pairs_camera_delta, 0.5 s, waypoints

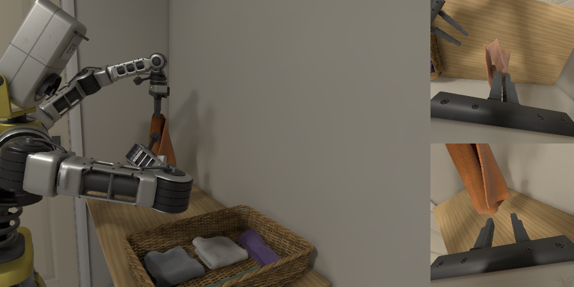R -212 88 1066, 9 24 97, 99 4 -10, 34. L -236 -119 1168, -7 96 27, -42 -27 87, 4. Base. Camera 532, 4 -98 -21

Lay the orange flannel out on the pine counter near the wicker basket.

R: position x=-23 y=-28 z=+26 rotation rx=+2.8 ry=+11.9 rz=+2.9 | L: position x=+0 y=-1 z=+0 rotation rx=+0.7 ry=-11.1 rz=-2.5 grip=-4 | base forward=+0 left=+0 turn_left=+0.0
